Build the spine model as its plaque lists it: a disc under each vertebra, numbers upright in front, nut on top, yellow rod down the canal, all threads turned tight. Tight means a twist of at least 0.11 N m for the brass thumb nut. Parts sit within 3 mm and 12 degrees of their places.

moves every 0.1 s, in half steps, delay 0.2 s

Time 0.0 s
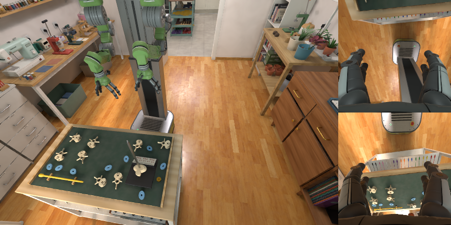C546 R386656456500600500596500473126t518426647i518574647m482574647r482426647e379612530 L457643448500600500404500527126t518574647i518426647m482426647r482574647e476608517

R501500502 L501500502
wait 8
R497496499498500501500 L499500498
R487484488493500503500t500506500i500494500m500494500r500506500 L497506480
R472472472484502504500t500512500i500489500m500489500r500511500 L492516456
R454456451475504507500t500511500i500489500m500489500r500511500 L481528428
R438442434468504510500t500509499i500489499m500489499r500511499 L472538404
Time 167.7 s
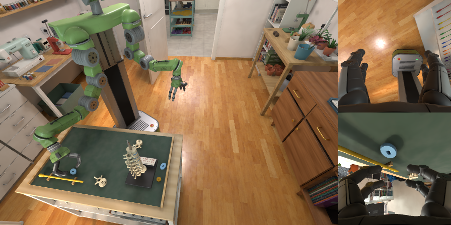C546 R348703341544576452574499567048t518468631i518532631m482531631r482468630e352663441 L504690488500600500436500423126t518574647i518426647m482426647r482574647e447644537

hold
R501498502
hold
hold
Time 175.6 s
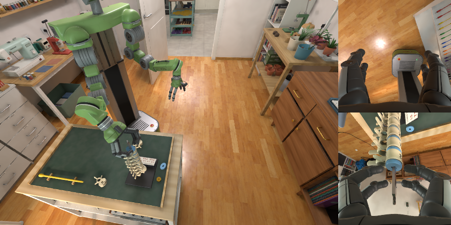C546 R452640338557577471543501590040t518471630i518527631m482525630r482475630e391632417 L504690489500600500436500423126t518574647i518426647m482426647r482574647e446644537

R459494522t500495503
R447492529
R444486532
R451462529
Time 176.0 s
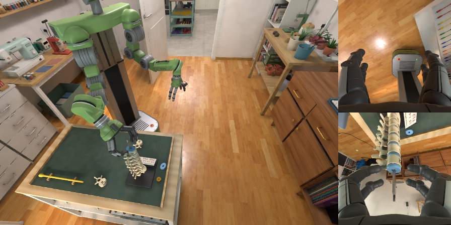C546 R445639342557577471543501590053t518466633i518535634m482534634r482466634e387634420 L504690489500600500436500423126t518574647i518426647m482426647r482574647e446644537

R465432522
R492410507t500500501
R515400494t500499501
R522418490500500500500
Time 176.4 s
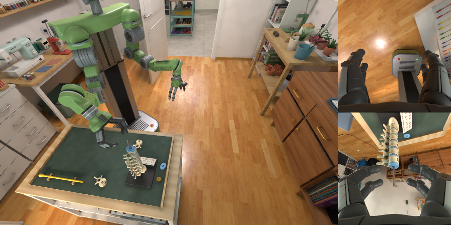C546 R438623346558577471543501590053t518466634i518535635m482535635r482465635e384628420 L504690489500600500436500423126t518574647i518426647m482426647r482574647e446644537

R519444493
R510470498
hold
hold
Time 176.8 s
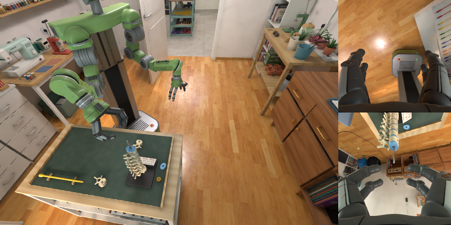C546 R441613344557577471543501590054t518465634i518535635m482535635r482465635e387617416 L504690489500600500436500423126t518574647i518426647m482426647r482574647e446644537

hold
hold
B506500500
B516501500
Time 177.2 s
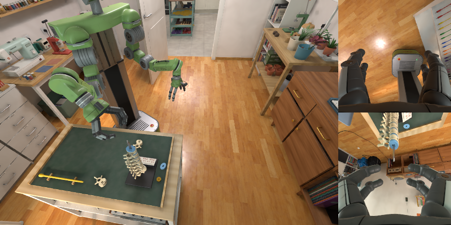C546 R441613344558576471543501590054t518465634i518535635m482535635r482465635e387617416 L504690489500600500436500423126t518574647i518426647m482426647r482574647e446644537

B527501500
B536501500
B543502500
B548502500
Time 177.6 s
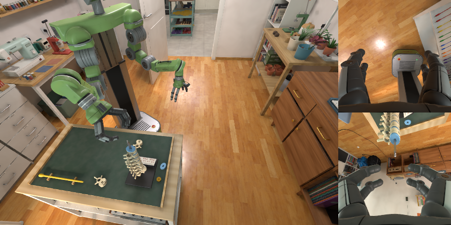C546 R449613338558576471543501590054t518465634i518535635m482535635r482465635e395617409 L512689483500600500436500423126t518574647i518426647m482426647r482574647e455644530

B550502500
B549502500
B545502500
B539501500
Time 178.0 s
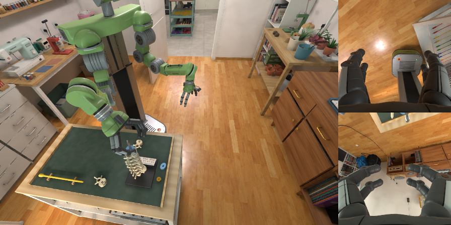C546 R469614323557577471543501590054t518465634i518535635m482535635r482465635e412617397 L532690467500600500436500423126t518574647i518426647m482426647r482574647e472644517

B532501500
B522501500
B511501500
hold
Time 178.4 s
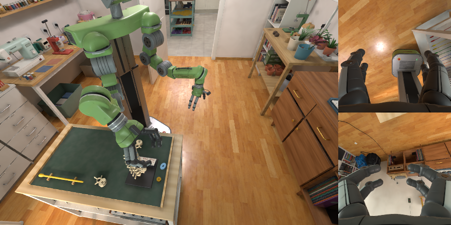C546 R479614315557577471543501590054t518465634i518535635m482535635r482465635e424617388 L542690460500600500436500423126t518574647i518426647m482426647r482574647e483644509

hold
hold
hold
hold
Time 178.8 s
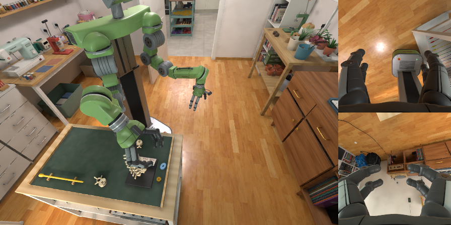C546 R478613316558576471543501590054t518465634i518535635m482535635r482465635e424617388 L541689461500600500436500423126t518574647i518426647m482426647r482574647e484644509

hold
hold
hold
hold
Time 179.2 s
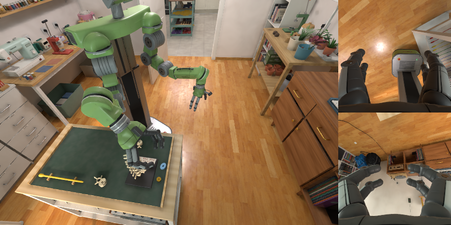C546 R479614315558577471543501590054t518465634i518535635m482535635r482465635e424617387 L542690460500600500436500423126t518574647i518426647m482426647r482574647e484644508

R497498503500502500500
R487500499500510500500
R471500496500522500500
R448500494500538500500
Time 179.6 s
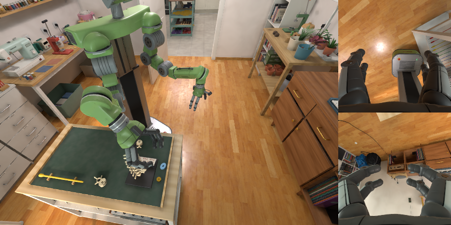C546 R478614315557577469546501589054t518465634i518535635m482535635r482465635e424618388 L542690460500600500436500423126t518574647i518426647m482426647r482574647e484644508

R431502492500550500500
R421504489500556500500
R417506484500558500500
R414512483501560502500
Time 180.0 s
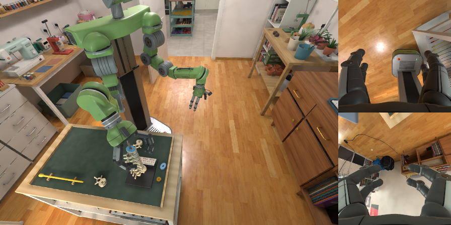C546 R464614312543576452574501568054t518465634i518535635m482535635r482465635e421623393 L542690460500600500436500423126t518574647i518426647m482426647r482574647e484644508

R414514483501560502500
R414518483500560500500
R414522483500560500500
R414526483499560503500
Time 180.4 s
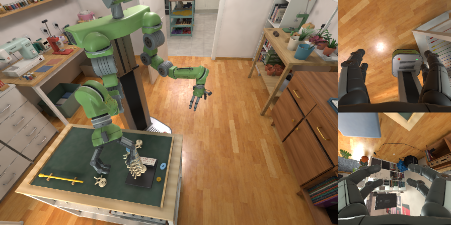C546 R441619307515576437597500523054t518465634i518535635m482535635r482465635e418627396 L542690460500600500436500423126t518574647i518426647m482426647r482574647e484644508

R416530483499560503500
R417536484501560502500
R418538486501560502500
R420540486500560500500
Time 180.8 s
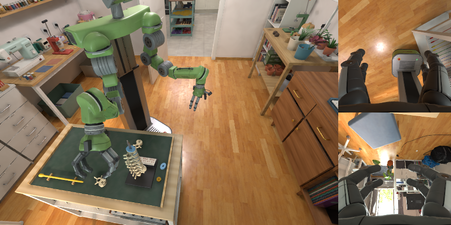C546 R425625303489577437599500484054t518465634i518535635m482535635r482465635e417630396 L542690460500600500436500423126t518574647i518426647m482426647r482574647e484644508

R422544487500560500500e500512483
R425550488501560502500e499510481
R428552491499560503500e497504480
R431552494498560501500e496498478
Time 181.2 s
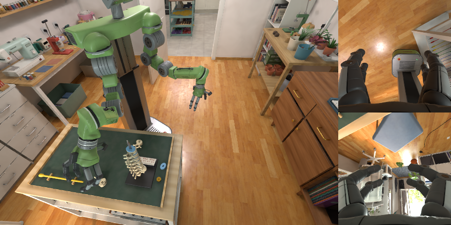C546 R406635300462577448581501442054t518465634i518535635m482535635r482465635e416632393 L542690460500600500436500423126t518574647i518426647m482426647r482574647e484644508

R432556496500558500500e493498471
R437560498500558500500
R442562500498560501500
R446562505498560501500
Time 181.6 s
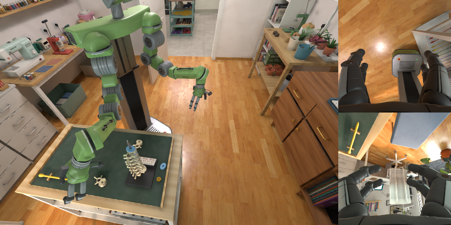C546 R391648299444577470547501412054t518465634i518535635m482535635r482465635e415632387 L542690460500600500436500423126t518574647i518426647m482426647r482574647e484644508

R453566511500558500500
R461568515500558500500
R467570519498560501500
R476572526498560501500
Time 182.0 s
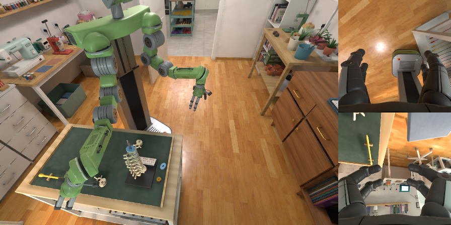C546 R380663301436577498504501400054t518465634i518535635m482535635r482465635e412626378 L542690460500600500436500423126t518574647i518426647m482426647r482574647e484644508

R486572535497558499500
R498570546497558499500
R511570556497558499500
R529566570499554498500
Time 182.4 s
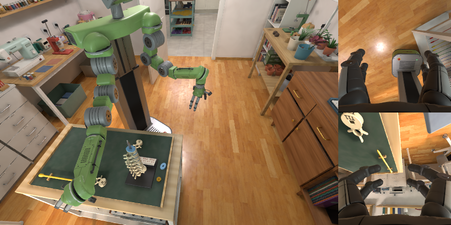C546 R377680309441576526460500409054t518465634i518535635m482535635r482465635e409618369 L542690460500600500436500423126t518574647i518426647m482426647r482574647e484644508

R543560580499550498500
R551548579498540501500
R547538568500526500500
R532532546499514498500
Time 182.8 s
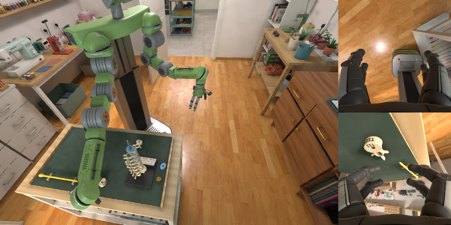C546 R386693325454576545429500429054t518465634i518535635m482535635r482465635e410621370 L542690460500600500436500423126t518574647i518426647m482426647r482574647e484644508

R515528522499506498500
R505516509
R501504504
R501498502500500500500
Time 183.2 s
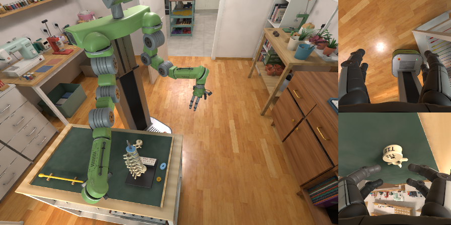C546 R390699331458577548425500434054t518465634i518535635m482535635r482465635e411626374 L542690460500600500436500423126t518574647i518426647m482426647r482574647e484644508

hold
hold
hold
hold
R503518503t500506496i500494496m500495496r500506496
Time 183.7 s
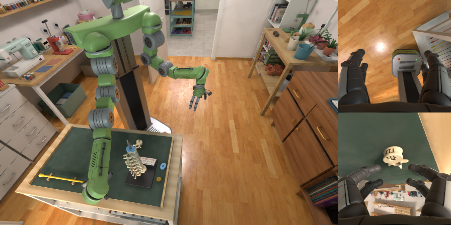C546 R391699331458577549425500434054t518465634i518535635m482535635r482465635e411626373 L542690460500600500436500423126t518574647i518426647m482426647r482574647e484644508

R506534504t500512496i500489496m500489496r500511496
R504532505t500502500i500498500m500498500r500502500
R501520504t500501500i500497500m500497500r500503500
Rt500501498i500496497m500497497r500503497
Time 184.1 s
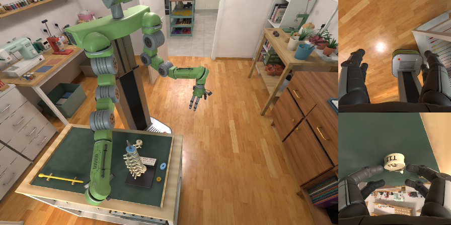C546 R391705331458576549425500434040t518473632i518529632m482528632r482472632e411629372 L542690460500600500436500423126t518574647i518426647m482426647r482574647e484644508

R499500503t500504496i500494495m500494495r500506495
Rt500506497i500491496m500492496r500508496e500528511 Le502498499
Rt500506499m500494499r500506499
Ri500494499
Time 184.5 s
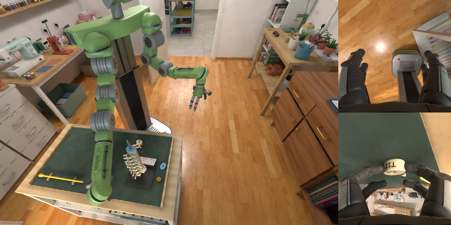C546 R391706331458577548425500434037t518473630i518526629m482524628r482476628e411632373 L542690460500600500436500423126t518574647i518426647m482426647r482574647e484644508

hold
Rt500505498
hold
hold
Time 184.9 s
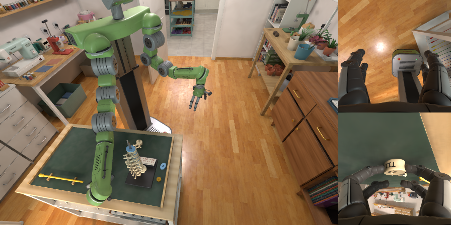C546 R391706331458577548425500434036t518474631i518526630m482520628r482480628e411633374 L542690460500600500436500423126t518574647i518426647m482426647r482574647e484644508

hold
R501498504
hold
hold
hold
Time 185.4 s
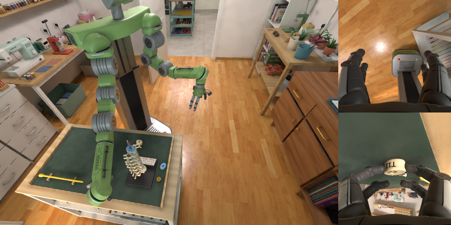C546 R392706331458577549425500434035t518474630i518526630m482520628r482480628e411633374 L542690460500600500436500423126t518574647i518426647m482426647r482574647e484644508

R498482501
R492466497500496500500e500494504
R475468484500490500500
R456474470500484500500
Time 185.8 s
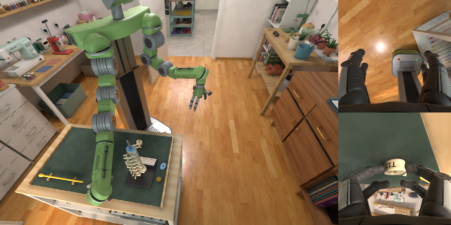C546 R391704331458577548425500434035t518474630i518526630m482520628r482480628e411633374 L542690460500600500436500423126t518574647i518426647m482426647r482574647e484644508

R435466452500472500500
R420456443498462501500
R417444446498456501500
R421434455498452501500
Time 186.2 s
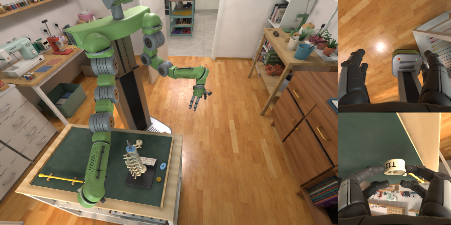C546 R377696320449577539440500420035t518474630i518526630m482520628r482480628e407633372 L542690460500600500436500423126t518574647i518426647m482426647r482574647e484644508

R428424463498450501500
R434416472501448502500
R444410481501448502500
R452406491501450502500
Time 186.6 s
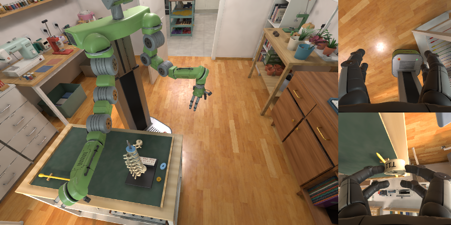C546 R363683311440577520469500405035t518474630i518526630m482520628r482480628e402639377 L542690460500600500436500423126t518574647i518426647m482426647r482574647e484644509

R457400495500450500500
R463396499500450500500
R468396501501450502500
R471396502501452502500
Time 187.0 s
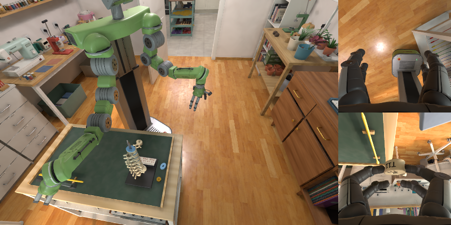C546 R351659308437577492511500401035t518474630i518526630m482520628r482480628e398642382 L542690460500600500436500423126t518574647i518426647m482426647r482574647e484644508

R471392502500452500500
R471392502500452500500
R470392499500452500500
R469394497500454500500
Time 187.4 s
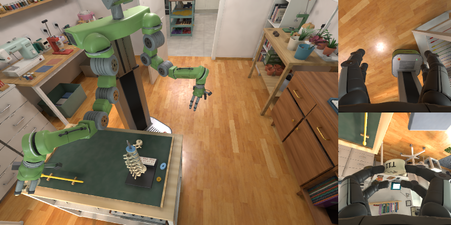C546 R346639307442577473543500410035t518474630i518526630m482520628r482480628e392638383 L542690460500600500436500423126t518574647i518426647m482426647r482574647e484644508

R469400492500456500500
R470412490500460500500
R476432492498470501500
R483454496498480501500
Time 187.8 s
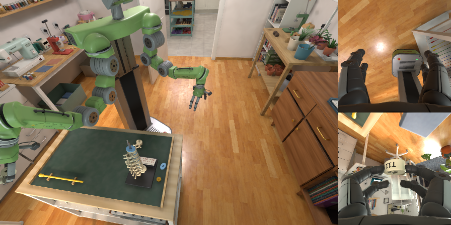C546 R340617305455577455571500429035t518474630i518526630m482520628r482480628e382625381 L542690460500600500436500423126t518574647i518426647m482426647r482574647e484644508

R493478498
hold
hold
hold
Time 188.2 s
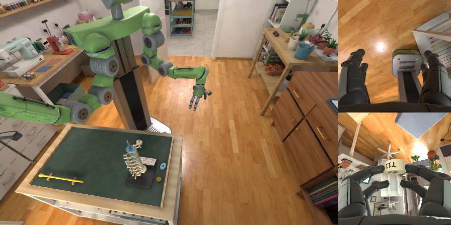C546 R337609303461577449579500439035t518474630i518526630m482520628r482480628e379620381 L542690460500600500436500423126t518574647i518426647m482426647r482574647e484644508

B503504500
B507511500
B512518500
B517526500
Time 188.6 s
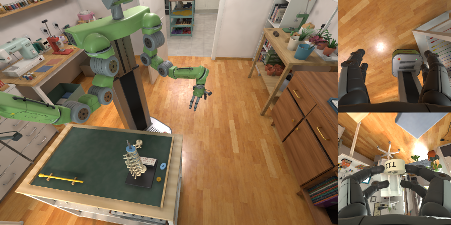C546 R337609303461577449579500439035t518474630i518526630m482520628r482480628e382620381 L543689460500600500436500423126t518574647i518426647m482426647r482574647e487644509

B521533501
B525539501
B529544501
B532549500
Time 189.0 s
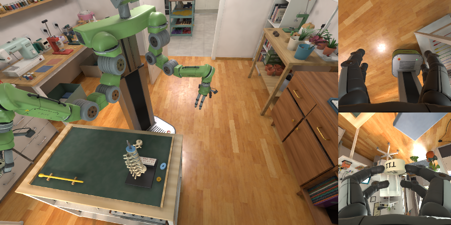C546 R352609308461577449579500439035t518474630i518526630m482520628r482480628e397620386 L557690465500600500436500423126t518574647i518426647m482426647r482574647e502644514

B533552500
B535555501
B537557501
B538558501
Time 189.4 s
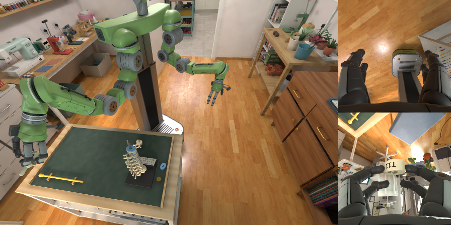C546 R377609315460577449579500439035t518474630i518526630m482520628r482480628e423620394 L582690473500600500437500423126t518574647i518426647m482426647r482574647e528644522

B537557500
B536556500
B534554501
B532550501
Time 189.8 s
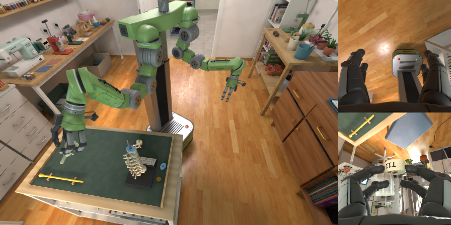C546 R410609326460577449579500439035t518474630i518526630m482520628r482480628e452620404 L615690484500600500437500423126t518574647i518426647m482426647r482574647e557644532

B530546500
B527541500
B523535501
B518529501
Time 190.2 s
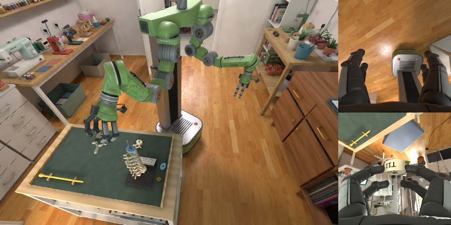C546 R431609333461576449579500439035t518474630i518526630m482520628r482480628e475620411 L636690491500600500437500423126t518574647i518426647m482426647r482574647e580644540

R494500502 B514522500
B509514500
B504506500
hold
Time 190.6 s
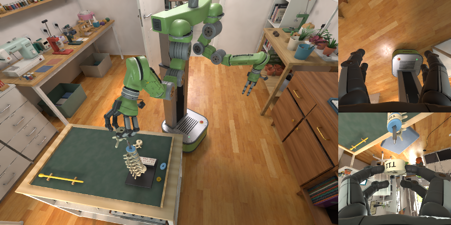C546 R445608337460576449579500439035t518474630i518526630m482520628r482480628e487620415 L649690495500600500437500422126t518574647i518426647m482426647r482574647e591644543

hold
hold
hold
hold
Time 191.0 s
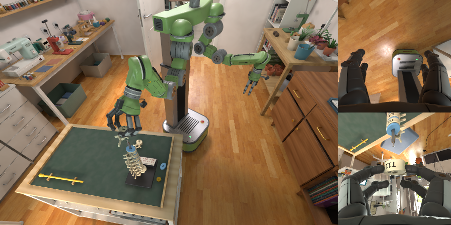C546 R445609337461577449579500439035t518474630i518526630m482520628r482480628e487620415 L649689495500600500437500422126t518574647i518426647m482426647r482574647e591644543

hold
Rt500505498i500494500
hold
hold
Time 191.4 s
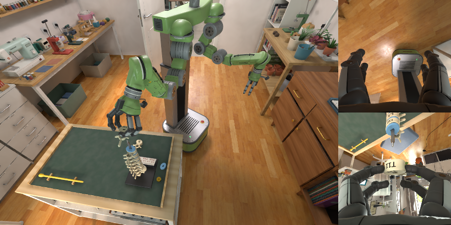C546 R446609337461576449579500439035t518474630i518526630m482520628r482480628e487620415 L650690496500600500437500422126t518574647i518426647m482426647r482574647e592644543

R494514500
R489528500
R487534501500502500500t500504498i500494498m500501500r500499500
R489528500
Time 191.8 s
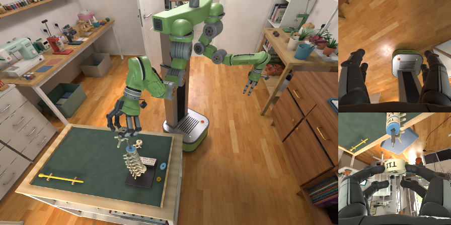C546 R445611337461577449579500439036t518474630i518527632m482520628r482480628e487623415 L650690495500600500437500422126t518574647i518426647m482426647r482574647e592644543

R494516500i500495498
hold
Ri500494497
Ri500493497m500499500r500501500
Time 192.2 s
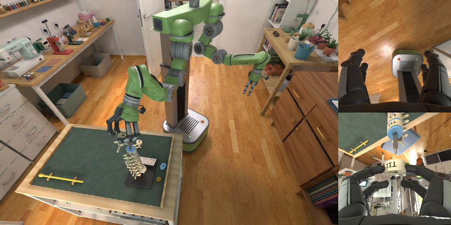C546 R443617336460577450579500438036t518475630i518527632m482520628r482480629e487625416 L650690495500600500437500422126t518574647i518426647m482426647r482574647e592644543

hold
hold
hold
R502506506494500502500
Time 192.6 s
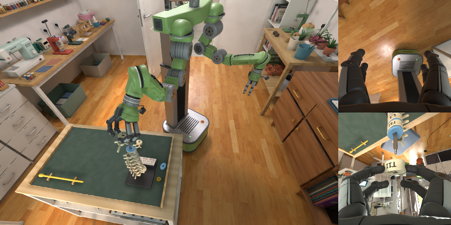C546 R443617336460577449579500438036t518474630i518526631m482520628r482480628e487625416 L650690496500600500437500422126t518574647i518426647m482426647r482574647e592644543

R507516506488500502500
R507524506488500502500
R503526507
R501530504
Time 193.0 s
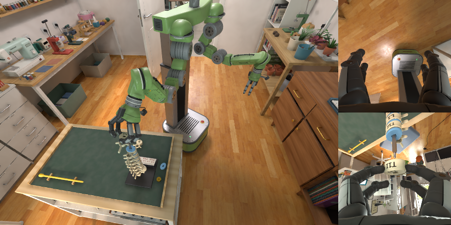C546 R444620336459573445579498438036t518474630i518526631m482520628r482480628e488632419 L650690496500600500437500422126t518574647i518426647m482426647r482574647e592644543

R501532502
R499540503i499494498m500501500r500499500
R500542504i499494498
R500544504i499494498
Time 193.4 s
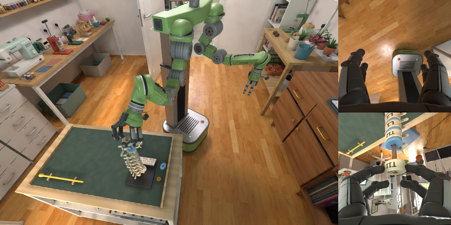C546 R444629336459572445579497438036t518474630i518527631m482520628r482480628e489638421 L650690495500600500437500422126t518574647i518426647m482426647r482574647e592644543

R500540504i499493498
R500524504i499493498m500499500r500501500
hold
hold
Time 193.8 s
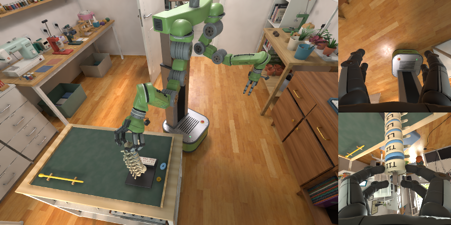C546 R444636337459572445579497438036t518475630i518527631m482520628r482480629e490643424 L650690495500600500437500422126t518574647i518426647m482426647r482574647e592644543

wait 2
R501498502t500503499i499495498
R501500502t500501500i500498500
Rt500499500i500501500m500501500r500499500
Rt500499500m500502500r500498500
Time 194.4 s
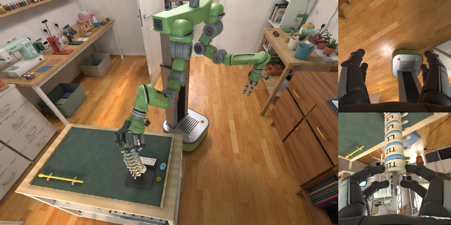C546 R444637336459572445579497438036t518474630i518527631m482519628r482481628e490643424 L650690496500600500437500422126t518574647i518426647m482426647r482574647e592644543

Rt500498500i500502500m500503500r500497500
Rt500497500i500502500m500503500r500497500
Rt500494500i500506501m500508500r500492500
Ri500505501m500509501r500491501
